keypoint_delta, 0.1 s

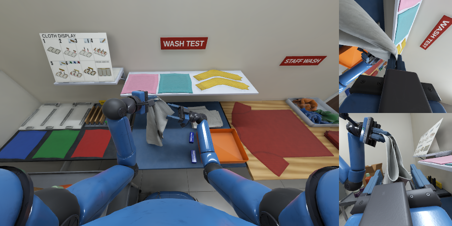R -5 509 442, -94 -34 0, 0 0 100, 81. L -80 392 425, 48 47 74, 3 -85 52, 7. Base. Head 0 50. Camera 1688, 0 77 64, 100 0 0

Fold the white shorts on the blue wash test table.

R498499506506500495495500483 L500500500500503497500495502 B500500500
